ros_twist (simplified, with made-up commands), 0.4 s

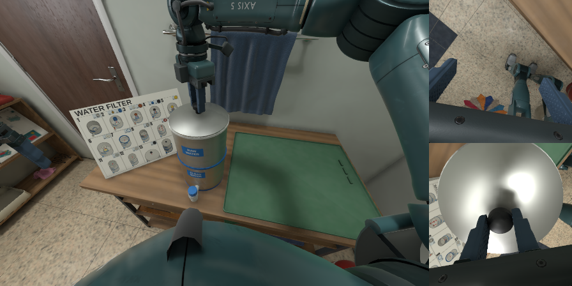R 488 -16 346, 0 0 -100, -90 -43 0, 30. L 351 398 304, 1 0 -100, 18 -98 0, 110. Base. Head -8 45. Camera 110 -11 563, 70 -10 -70, -14 -99 0

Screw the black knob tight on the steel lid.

right_twist: {linear: {x: 0.000, y: 0.000, z: 0.000}, angular: {x: 0.00, y: 0.00, z: 0.00}}
right_gripper: {position: 0.041}
left_twist: {linear: {x: 0.000, y: 0.000, z: 0.000}, angular: {x: 0.00, y: 0.00, z: 0.00}}
left_gripper: {position: 0.110}
cmd_vel: {linear: {x: 0.000, y: 0.000}, angular: {z: 0.000}}
head: {pan: 0.00, tilt: 0.00}
